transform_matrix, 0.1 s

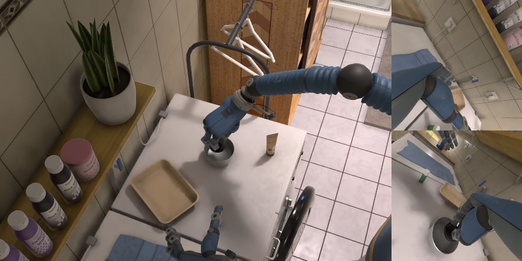R 882 -128 107, 23 -1 -97, 48 87 10, 6, tips 26 58 198, 41 90 200, 11 90 199, -18 68 90. L 756 311 310, 53 -82 -21, -72 -56 41, 154, tips 26 17 196, 37 -167 199, 7 -168 200, -22 -169 194. Camera 384 833 1728, 31 -49 -82, -89 -45 -7
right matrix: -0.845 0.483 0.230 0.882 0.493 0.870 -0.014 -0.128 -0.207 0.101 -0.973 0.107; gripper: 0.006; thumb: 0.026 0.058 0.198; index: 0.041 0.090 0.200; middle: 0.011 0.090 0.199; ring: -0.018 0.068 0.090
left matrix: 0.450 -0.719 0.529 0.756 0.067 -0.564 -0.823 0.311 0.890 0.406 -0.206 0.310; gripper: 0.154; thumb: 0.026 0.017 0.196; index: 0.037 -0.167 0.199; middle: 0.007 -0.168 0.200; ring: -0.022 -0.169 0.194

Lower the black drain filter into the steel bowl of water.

right matrix: -0.845 0.483 0.230 0.881 0.494 0.870 -0.014 -0.128 -0.206 0.102 -0.973 0.099; gripper: 0.000; thumb: 0.027 0.065 0.196; index: 0.041 0.086 0.198; middle: 0.011 0.086 0.198
left matrix: 0.450 -0.720 0.529 0.756 0.066 -0.564 -0.823 0.311 0.891 0.405 -0.206 0.310
